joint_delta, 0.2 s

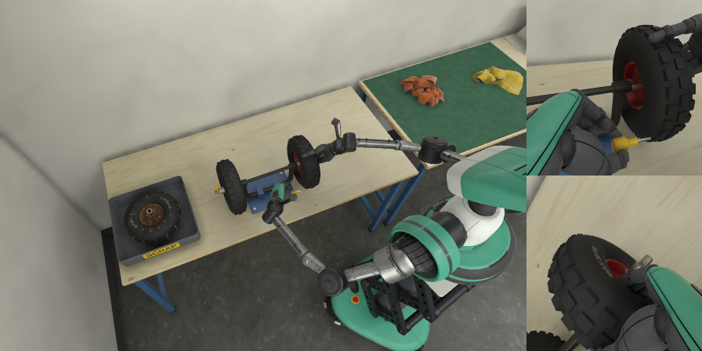R joints 68 3 -69 66 43 -61 155, 620 150 247, 41 82 -40, 32 -54 -78, 80, tips 16 1 126, 19 99 124, 3 93 126, -13 97 121, -28 95 107. L joints 21 43 -8 76 97 -63 -17, 532 290 179, -6 -68 -73, -96 23 -14, 5, tips 15 -32 124, 16 -59 126, 6 -45 63, -10 -43 55, -22 -42 50. Torso joints 348. Base. Camera -38 780 1462, 47 -28 -84, -55 -84 -2

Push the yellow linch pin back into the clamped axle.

R497502500506497504503502t500498500i501500501m500501500r500501500l499501499 L499500501500501500499495t502488496i502511496m500500500r500500500l501500500 B500500500
